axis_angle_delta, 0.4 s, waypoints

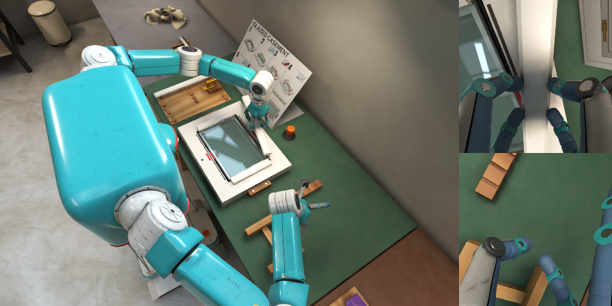R 442 -348 119, 47 -7 -88, -19 -98 -2, 16, tips 0 -14 123, 90 0 114, 0 15 123, -95 0 110. L 519 77 90, 0 -1 -100, 85 53 -1, 39, tips 0 25 123, 27 0 123, 0 -27 123, -27 0 123. Base. Camera 92 -493 967, 25 47 -85, 89 -46 1

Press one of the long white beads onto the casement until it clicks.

right position: -0.1 0.0 0.0; rotation: 0.72 0.54 0.43 0.5; gripper: 1.4; thumb: 0.0 0.0 0.0; index: 0.4 0.0 -0.4; middle: 0.0 0.0 0.0; ring: 0.0 0.0 0.0
left position: 1.3 -2.2 -1.2; rotation: -0.02 -0.03 1.00 13.8; gripper: 2.5; thumb: 0.0 -2.7 -1.5; index: -3.7 0.0 -2.3; middle: 0.0 3.8 -2.4; ring: 3.8 0.0 -2.4
base: 0.0 0.0 0.0
